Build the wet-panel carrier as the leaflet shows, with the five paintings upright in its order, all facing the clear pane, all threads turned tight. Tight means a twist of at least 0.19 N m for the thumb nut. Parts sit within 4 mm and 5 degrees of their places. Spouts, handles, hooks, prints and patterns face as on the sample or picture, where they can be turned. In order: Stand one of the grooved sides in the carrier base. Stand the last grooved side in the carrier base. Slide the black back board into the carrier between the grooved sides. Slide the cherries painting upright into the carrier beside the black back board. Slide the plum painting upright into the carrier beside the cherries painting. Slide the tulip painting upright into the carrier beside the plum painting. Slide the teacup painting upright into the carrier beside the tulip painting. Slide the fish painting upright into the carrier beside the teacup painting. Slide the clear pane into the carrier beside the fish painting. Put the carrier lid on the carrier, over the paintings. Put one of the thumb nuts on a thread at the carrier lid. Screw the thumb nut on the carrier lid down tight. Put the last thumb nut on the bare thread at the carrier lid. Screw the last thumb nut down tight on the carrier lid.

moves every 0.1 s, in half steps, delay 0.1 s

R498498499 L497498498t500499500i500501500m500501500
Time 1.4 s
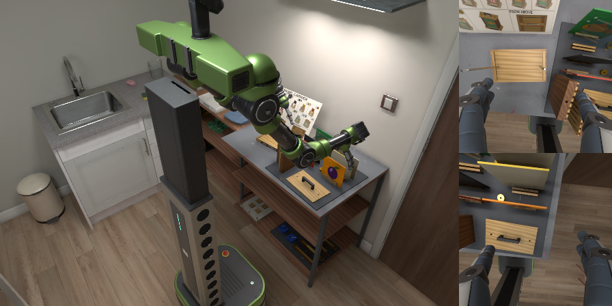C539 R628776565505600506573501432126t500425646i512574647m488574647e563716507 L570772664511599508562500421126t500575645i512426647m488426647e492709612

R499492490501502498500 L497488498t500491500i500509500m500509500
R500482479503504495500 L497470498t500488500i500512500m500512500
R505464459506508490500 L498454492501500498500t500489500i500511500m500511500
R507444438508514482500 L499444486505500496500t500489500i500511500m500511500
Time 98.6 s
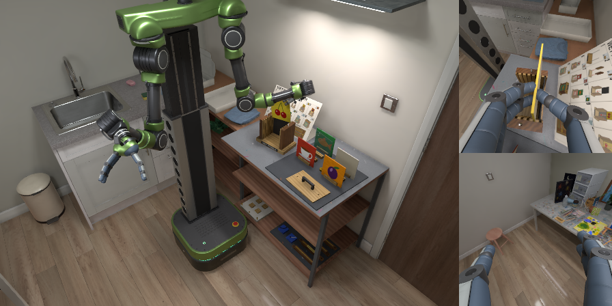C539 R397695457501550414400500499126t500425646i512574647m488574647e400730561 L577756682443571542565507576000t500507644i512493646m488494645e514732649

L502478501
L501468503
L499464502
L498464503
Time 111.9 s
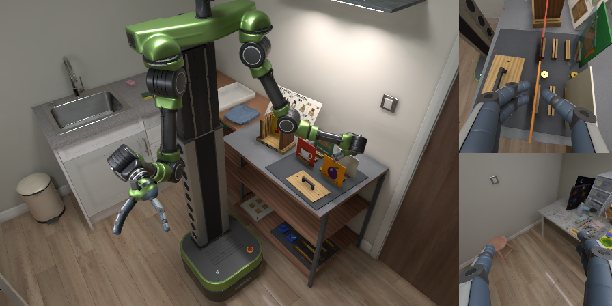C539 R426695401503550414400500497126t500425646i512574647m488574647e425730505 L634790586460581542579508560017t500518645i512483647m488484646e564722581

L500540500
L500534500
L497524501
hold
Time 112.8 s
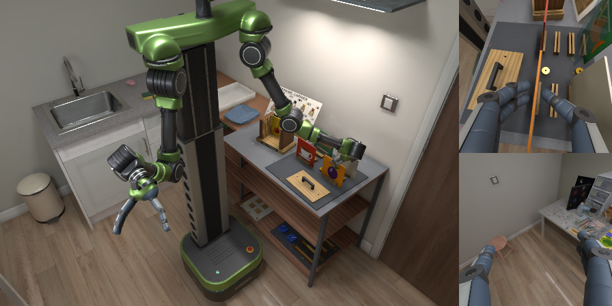C539 R426695400503550414400500497126t500425646i512574647m488574647e425730505 L634797586460582542579508560016t500517645i512484647m488484646e566721580

Lt500495500i500505500m500504500
Lt500495500i500505500m500504500
Lt500495500i500505500m500504500
Lt500495500i500505500m500504500
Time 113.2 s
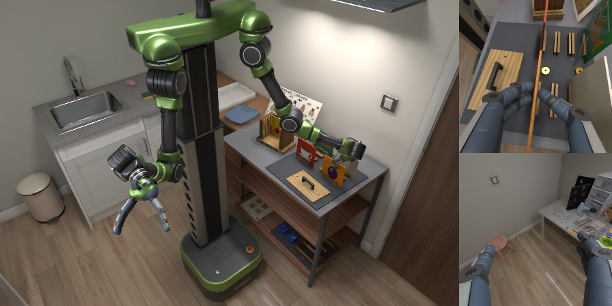C539 R426695400503550414400500497126t500425646i512574647m488574647e425730505 L634797586460582542579508560005t500511645i512489647m488489646e566721580

Lt500495500i500506500m500504500
Lt500501500i500501499m500505500
Lt500493497i500506497m500504498
Lt500481489i500515492m500513493
Lt500470481i500523488m500520488
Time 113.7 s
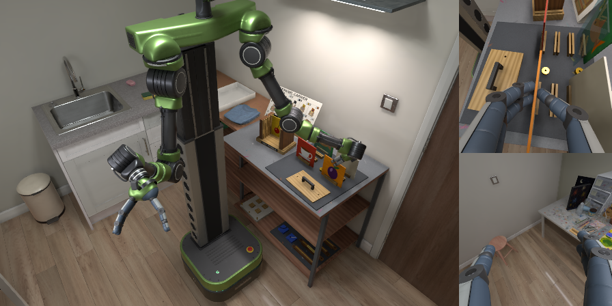C539 R426695400503550414400500497126t500425646i512574647m488574647e425730505 L634797586460582542579508560000t500509646i512492647m488492646e566721580

Lt500470479i500525486m500523487
L499490502t500471481
L499472502
L498454503
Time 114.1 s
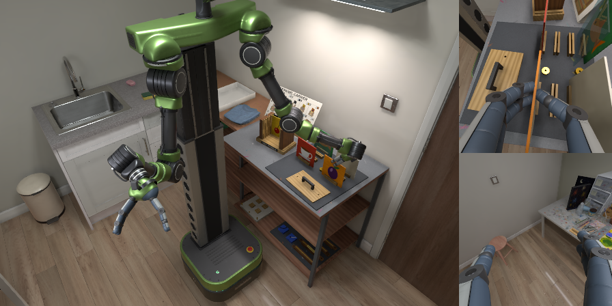C539 R426695400503550414400500497126t500425646i512574647m488574647e425730505 L634797586460582542579508560000t500507644i512492646m488492646e566721580

L499442506
L498436520500498500500
L498432536500494500500
L495426559498492499500
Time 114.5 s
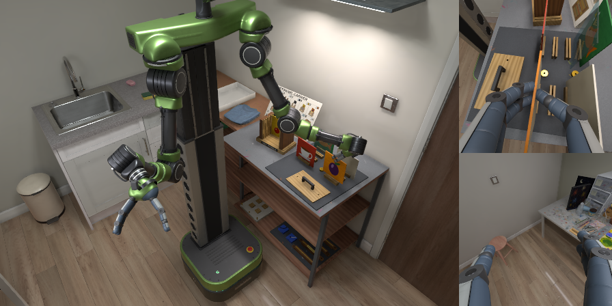C539 R426695400503550414400500497126t500425646i512574647m488574647e425730505 L634788587460582542579508561000t500507644i512492646m488492646e562723582

L491412577499490497500
L484400587497490496500
L474392591498490495500
L464390590498490495500
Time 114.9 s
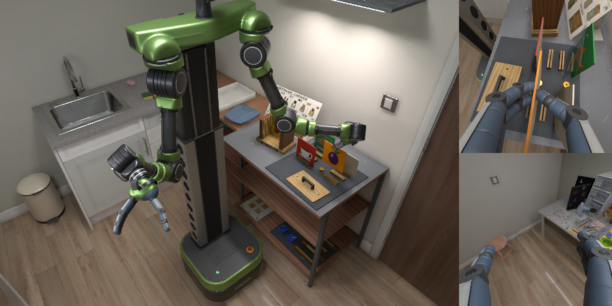C539 R426695400503550414400500497126t500425646i512574647m488574647e425730505 L633774599459583538576507565000t500507644i512492646m488492646e558726588

L456390588498490495500
L443394582497490496500
L431396578497492496500
L421404573498492499500
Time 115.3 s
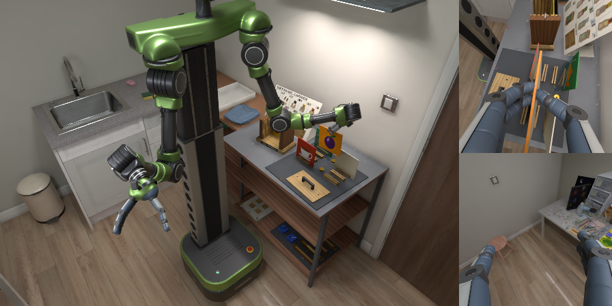C539 R426695401503550414400500497126t500425646i512574647m488574647e425730505 L628758611460585535573506568000t500507644i512492646m488492646e553728591

L411414565497494501500
L413432553498496503500
L424452538498498503500
L446470523
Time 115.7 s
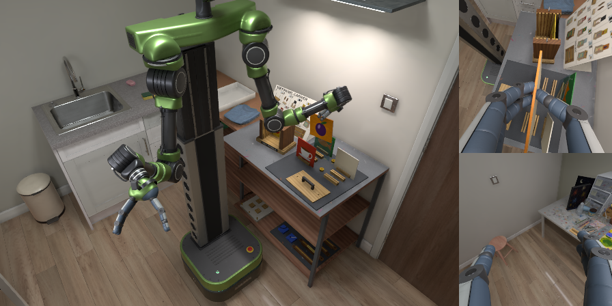C539 R426695401503550414400500497126t500425646i512574647m488574647e425730504 L613743622460586532570507571000t500507644i512492646m488492646e544731595

L471484511
L487494507
L496498503499500502500
hold
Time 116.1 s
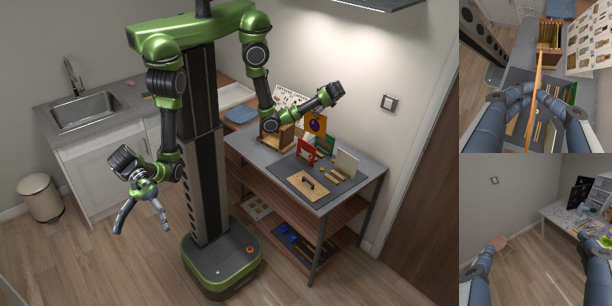C539 R426695400503550414400500497126t500425646i512574647m488574647e425730504 L608740624459585532570508571000t500507644i512492646m488492646e542731596

hold
hold
Lt500473483i500526486m500524487
hold
hold
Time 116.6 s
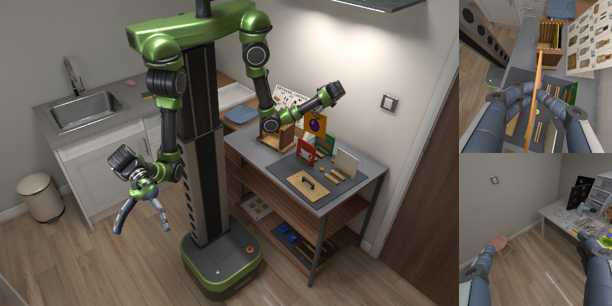C539 R426695400503550414400500497126t500425646i512574647m488574647e425730504 L608740624458585531570508571000t500507644i512493646m488492646e542731596

B497501500
B488503499
B475506498
B462509498
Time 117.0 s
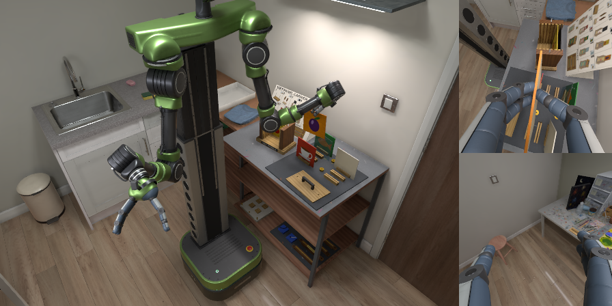C539 R424696403503551414400500497126t500425646i512574647m488574647e423730509 L607741627458585532570508571000t500507644i512493646m488492646e540731600

B452511498
B444513497
B439514496
B438515496
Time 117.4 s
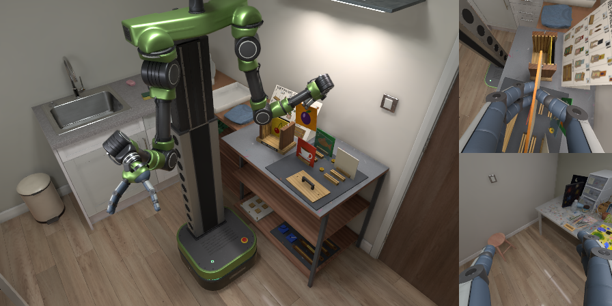C539 R413695424502550413400500498126t500425646i512574647m488574647e416730525 L598740646459585532571508570000t500507644i512493646m488492646e533731615

B440515496
B444514497
B451511497
B461509498
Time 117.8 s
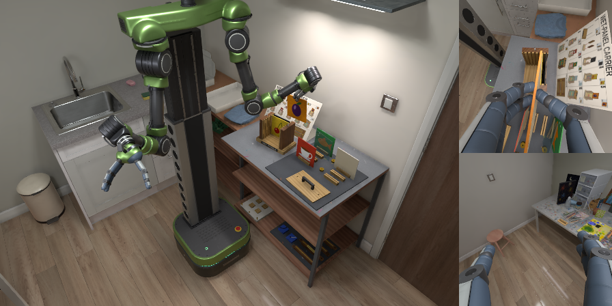C539 R402695448501550413400500499126t500425646i512574647m488574647e405730549 L589741668459585532572508569000t500507644i512493646m488492646e524731638

B473506498
B486503499
hold
hold
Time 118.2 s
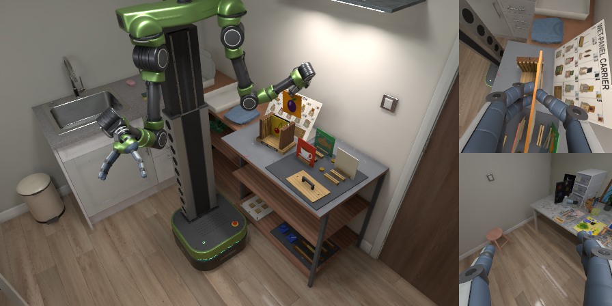C539 R397695459501550413400500499126t500425646i512574647m488574647e400730561 L585740678459586532572509569000t500507644i512493646m488492646e519731650

hold
hold
hold
hold
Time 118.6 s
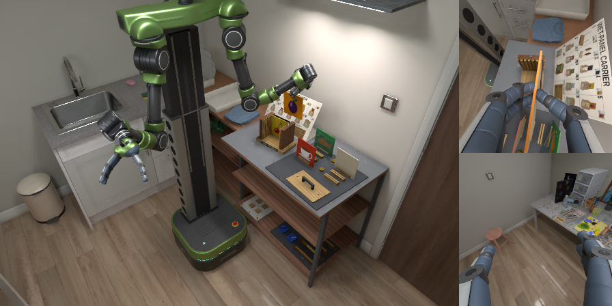C539 R398696456501550414400500499126t500425646i512574647m488574647e400730561 L586741675459585533572508569000t500507644i512493646m488492646e519731649

hold
hold
hold
L501500498
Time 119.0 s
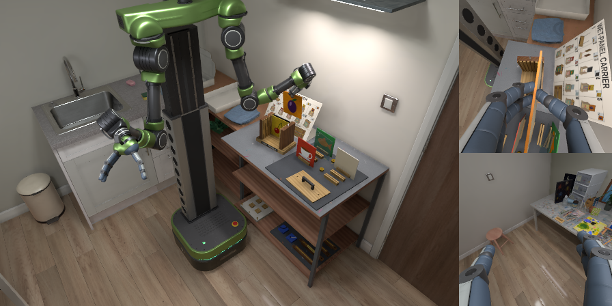C539 R397695457501550413400500499126t500425646i512574647m488574647e400730561 L585740677459585532572508569000t500507644i512493646m488492646e519731649

hold
hold
hold
L498492508499498497500
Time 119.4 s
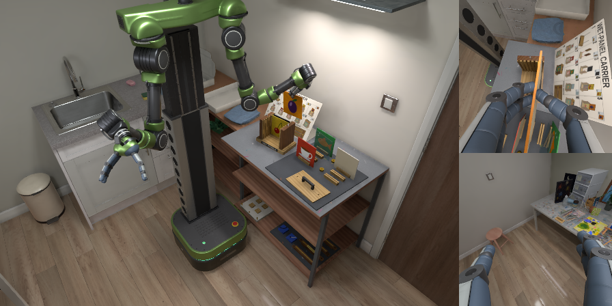C539 R398695457501550413400500499126t500425646i512574647m488574647e400730561 L585741676459585532572508569000t500507644i512493646m488492646e519731649

L495486513500496496500
L485482523502490492500
L470484534503488490500
L448504540501486494500i500526485m500524486
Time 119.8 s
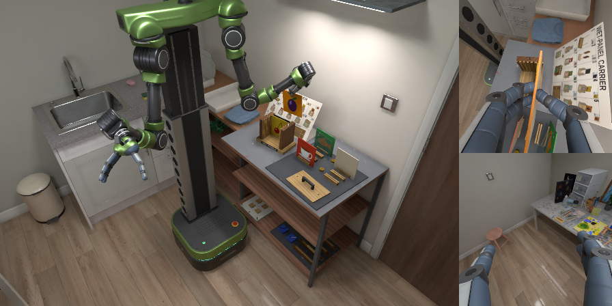C539 R398695457501550414400500499126t500425646i512574647m488574647e400730561 L584738679461587531569505572000t500507644i512493646m488492646e518731650

L431526537501488498500
L425540532499494506500
L429542525499500511500
L445534520498502512500
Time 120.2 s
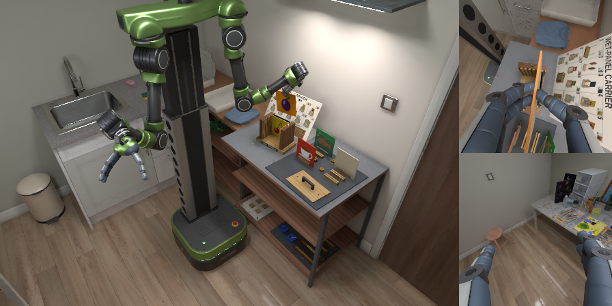C539 R397695457501550413400500499126t500425646i512574647m488574647e400730561 L573743685459586529566506575000t500507644i512493646m488492646e508733651

L461528517496502511500
L479528513
L491528509
L495524504
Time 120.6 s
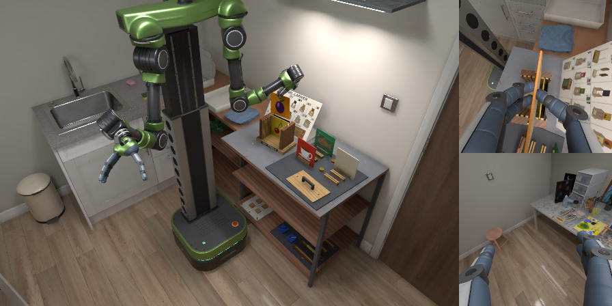C539 R398695457501550414400500499126t500425646i512574647m488574647e400730561 L568747686455585528566511574000t500507644i512493646m488492646e504733651

hold
hold
hold
hold
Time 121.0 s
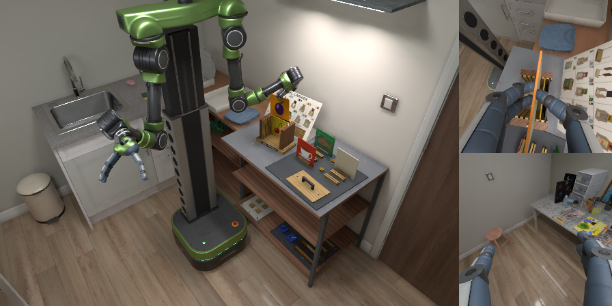C539 R397695457501550414400500499126t500425646i512574647m488574647e400730561 L568750686454584528566511574000t500507644i512493646m488492646e502733650

hold
hold
L502498505
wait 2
Lt500474484
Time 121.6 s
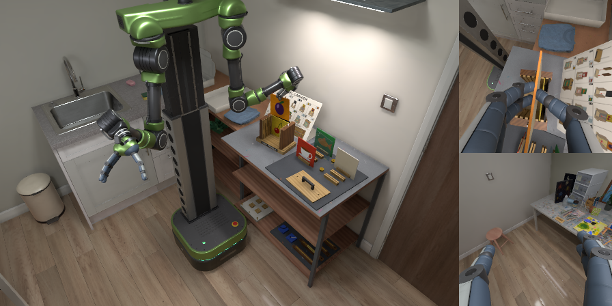C539 R398695457501550414400500499126t500425646i512574647m488574647e400730561 L568750687455584528566511574000t500507644i512493646m488492646e502733650

L499500502
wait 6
L498508499
L498518499502502501500
L498522499
L497520501
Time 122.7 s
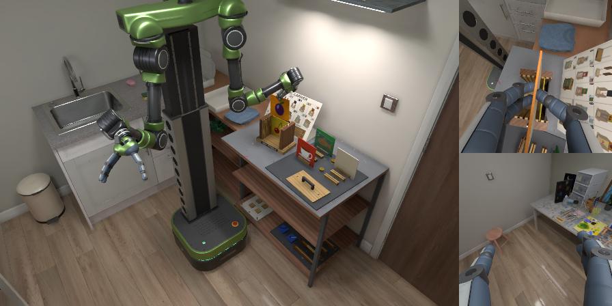C539 R398695457501550414400500499126t500425646i512574647m488574647e400730561 L568752686454584529567511574000t500507644i512493646m488492646e501733650

L496516503
L494514506
L494514506
L494516506
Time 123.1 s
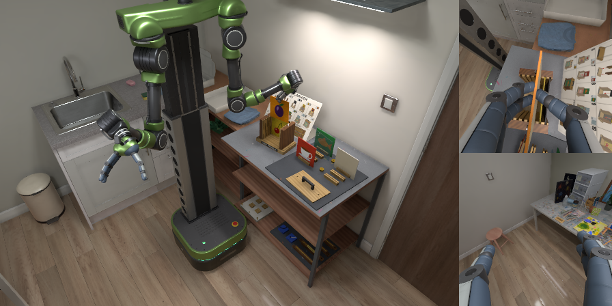C539 R398695457501550413400500499126t500425646i512574647m488574647e400730561 L567754687454584529567510574000t500507644i512493646m488492646e500733650

L498516503m500525485
L498516503
L499512502
hold
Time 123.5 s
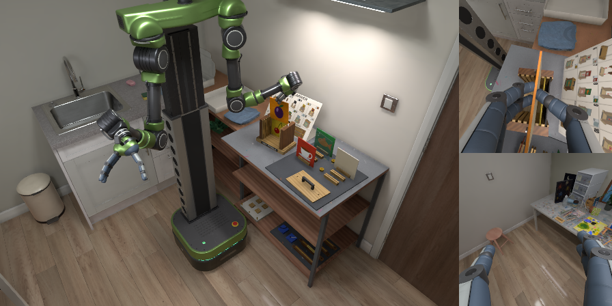C539 R398695457501550414400500499126t500425646i512574647m488574647e400730561 L567757687454584529567511574000t500507644i512493646m488493645e499733650

hold
hold
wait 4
L502510501503500504500
L505522498504500505500
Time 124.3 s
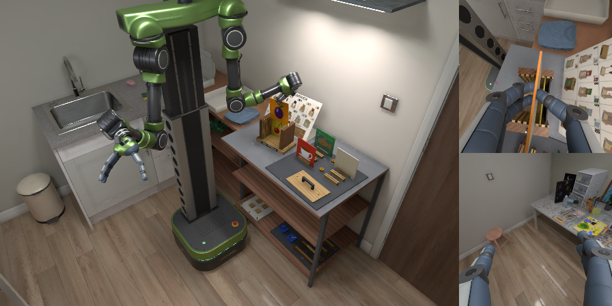C539 R398695457501550414400500499126t500425646i512574647m488574647e400730561 L567757687454584529567511574000t500507644i512493646m488493645e499733650

L508534493507500508500
L508544493507500508500
L507558495
L504574497503500504500
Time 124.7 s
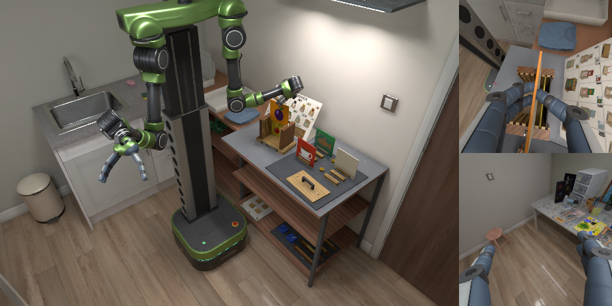C539 R398695457501550414400500499126t500425646i512574647m488574647e400730561 L568762686451581532566511574000t500507644i512493646m488493645e500733650

L502584501
L499590502
L499584502
L497576501
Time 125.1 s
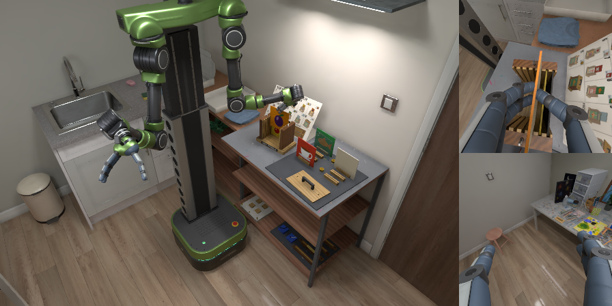C539 R397695457501550413400500499126t500425646i512574647m488574647e400730561 L569776685450580533566511574000t500507644i512493646m488493645e499733650

L497562501
L499546502
L499528502
hold
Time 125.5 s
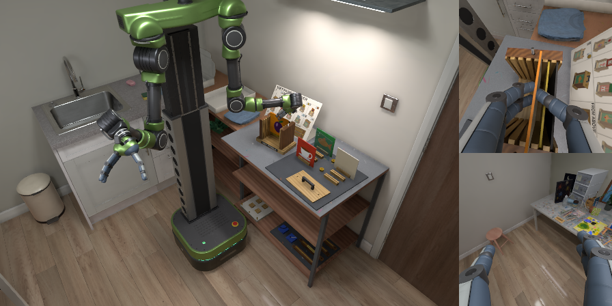C539 R398695457501550414400500499126t500425646i512574647m488574647e400730561 L569786685450580533566511574000t500507644i512493646m488493645e499733650

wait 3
Lt500486493i500514493m500513493
Lt500499500i500501500m500501500
Lt500501500i500499500m500499500
Lt500502500i500497500m500497500
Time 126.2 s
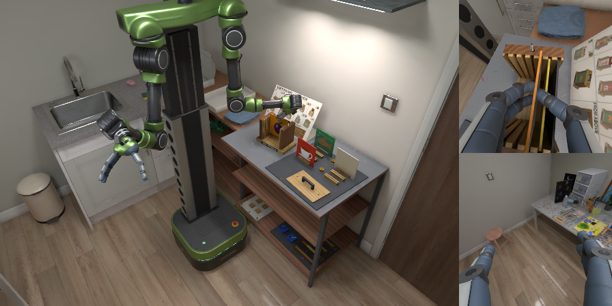C539 R398695457501550413400500499126t500425646i512574647m488574647e400730561 L569787685450580533566511574001t500509645i512491647m488491646e499733650

Lt500503499i500497499m500497499
Lt500505500i500495500m500495500
Lt500505500
Lt500504501m500497501
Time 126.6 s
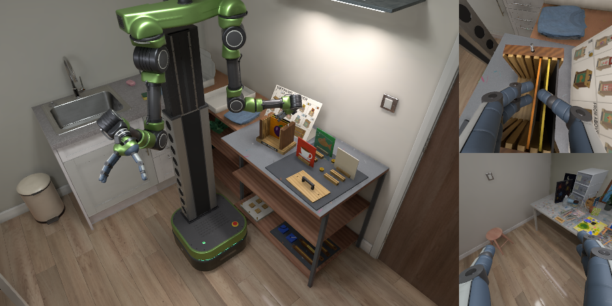C539 R397695457501550413400500499126t500425646i512574647m488574647e400730561 L569787685450580533566511574010t500513645i512487647m488487646e499733650

L499498502
L499492502t500502501
L501486503t500502501
L498482503
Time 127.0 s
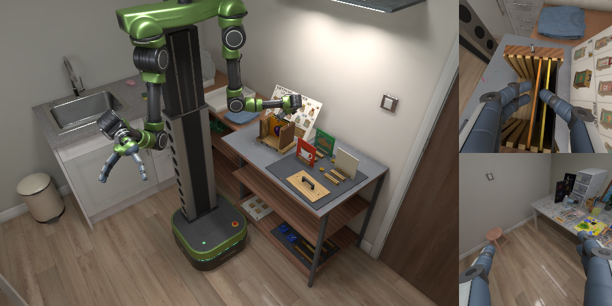C539 R398695457501550414400500499126t500425646i512574647m488574647e400730561 L569786685450580533566511574013t500516645i512486647m488485646e499733650

L498484503
hold
hold
hold
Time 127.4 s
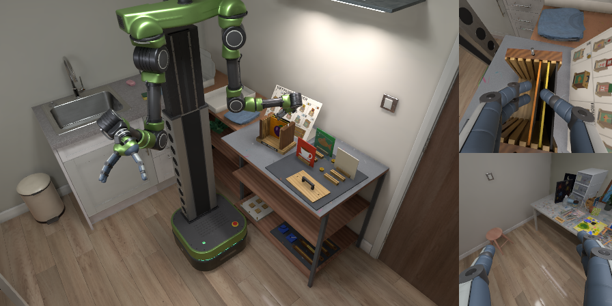C539 R397695457501550413400500499126t500425646i512574647m488574647e400730561 L569784686450580533566511574013t500516646i512486647m488485646e499733650

hold
hold
L499482502t500502500i500497500m500498500
L500462500
L504444497497496496500i500498500
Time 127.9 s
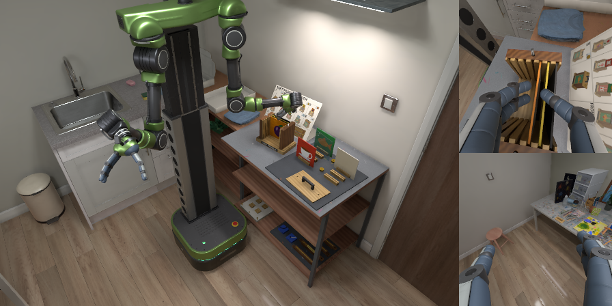C539 R398695457501550413400500499126t500425646i512574647m488574647e400730561 L569782685450580533566511574016t500517646i512484647m488484646e499733650

L507436495492490493500
L515448490484482487500
L520464484478474481500
L526480478474470476500
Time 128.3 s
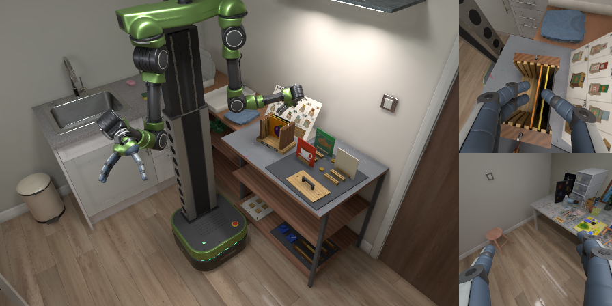C539 R397695457501550414400500499126t500425646i512574647m488574647e400730561 L571773683453585523561512579017t500518646i512483647m488484646e501733650

L529486477472468475500
L530488475471468475500
L528488474471466475500
L529490473470464476500
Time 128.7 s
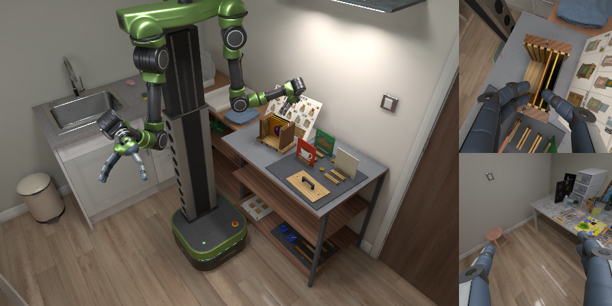C539 R398695457501550413400500499126t500425646i512574647m488574647e400730561 L576772679463593502548517586018t500518646i512483647m488484646e504733651

L531490474471464477500
L533490473471464479500
L534490471472462480500
L534490471471462482500
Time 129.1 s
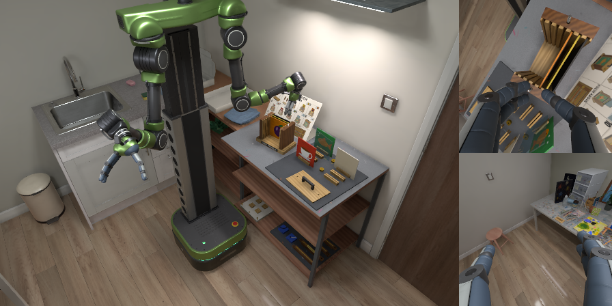C539 R398695457501550414400500499126t500425646i512574647m488574647e400730561 L581770673477595480532527591018t500518646i512483647m488484646e507733652

L535490469470460483500
L538492469471460486500
L536492468470460488500
L539492467472460489500
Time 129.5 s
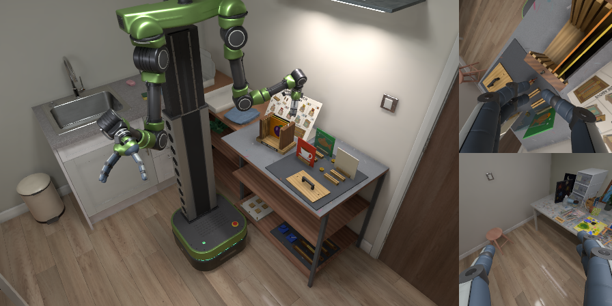C539 R398695457501550413400500499126t500425646i512574647m488574647e400730561 L588769667491592462515539591018t500518646i512483647m488484646e510733653

L541492468471458491500
L542492466472458493500
L543492464471458495500
L543492464471458498500
